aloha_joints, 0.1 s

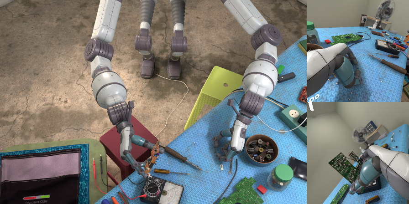R joints 101 12 -37 59 42 -19 74, 1160 3 141, 47 86 -19, 88 -45 15, 72, tips 20 -7 154, 22 120 155, 7 51 138. L joints 102 43 -51 73 72 -46 47, 1033 268 5, 17 -65 -74, -97 -25 1, 13, tips 24 -35 133, 26 -81 136, 9 -54 92. Torso joints 168. Camera 1746 44 1397, -56 -3 -83, -6 100 0
[1.774, 0.755, -0.888, 1.276, 1.255, -0.801, 0.821, 0.11, 0.024, -0.035, 0.133, 0.026, -0.081, 0.136, 0.009, -0.054, 0.092, 1.769, 0.218, -0.644, 1.022, 0.727, -0.331, 1.290, 0.60, 0.020, -0.007, 0.154, 0.022, 0.120, 0.155, 0.007, 0.051, 0.138, 0.168]

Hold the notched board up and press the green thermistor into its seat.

[1.772, 0.755, -0.889, 1.280, 1.240, -0.798, 0.840, 0.11, 0.024, -0.035, 0.133, 0.026, -0.081, 0.136, 0.009, -0.054, 0.093, 1.768, 0.218, -0.644, 1.023, 0.726, -0.332, 1.290, 0.47, 0.022, 0.025, 0.157, 0.023, 0.086, 0.157, 0.007, 0.052, 0.138, 0.168]
